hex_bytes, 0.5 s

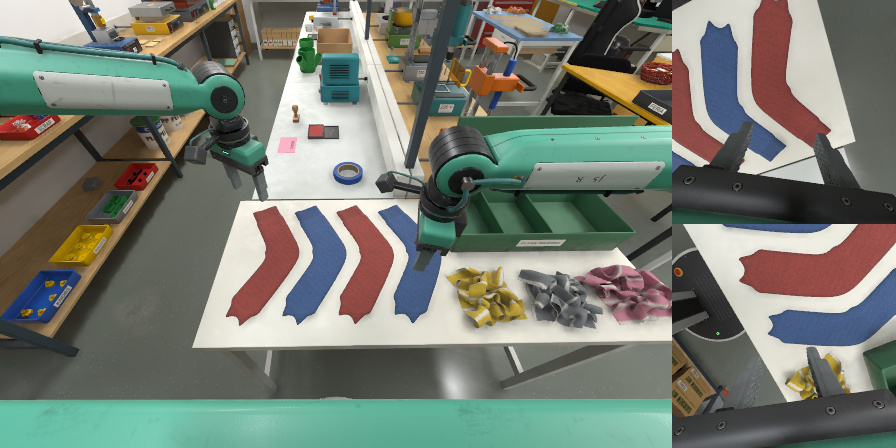R 163 409 285, 0 100 0, 24 -1 97, 51. L -193 380 437, 0 100 0, -85 0 52, 69. Base. Head 0 49. Camera 632, 0 75 66, 100 0 0

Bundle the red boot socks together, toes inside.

9A97699AE8037E98C09133B5607A078048029B2720800800800800800
